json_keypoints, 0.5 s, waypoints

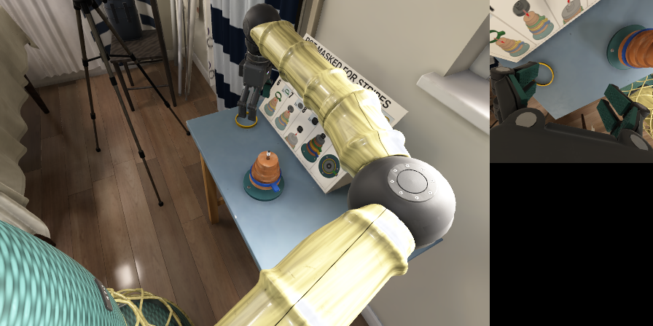R 735 236 912, -1 -1 -100, -87 -49 1, 107. Camera 314 -225 1413, 41 47 -78, 79 -61 4
{"arm": {"points": [736.8, 236.7, 1032.1, 790.7, 267.2, 911.2, 679.8, 204.4, 913.1]}}

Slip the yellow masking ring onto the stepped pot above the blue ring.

{"arm": {"points": [768.5, 297.6, 1003.7, 828.3, 277.6, 883.4, 707.1, 317.0, 884.1]}}
